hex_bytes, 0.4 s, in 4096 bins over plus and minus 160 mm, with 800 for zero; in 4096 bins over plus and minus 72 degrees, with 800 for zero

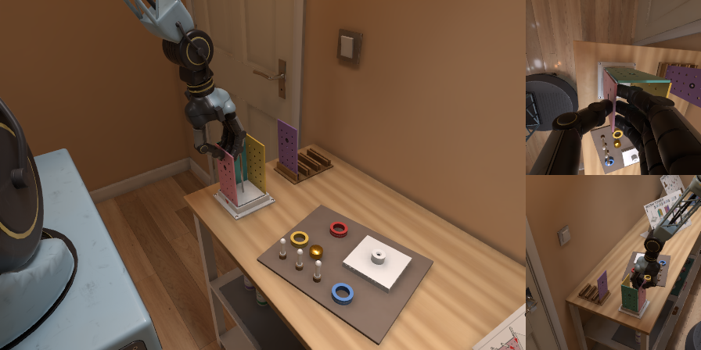R -116 466 783, 17 98 12, 80 -20 56, 0, tips 0 -12 175, 30 9 178, 0 9 178, -30 9 178. Base. Camera 1474, -2 57 82, 100 3 0

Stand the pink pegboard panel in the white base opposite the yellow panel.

7FB7F58397F5805801FFF800800800800800800800800800800800800800800800
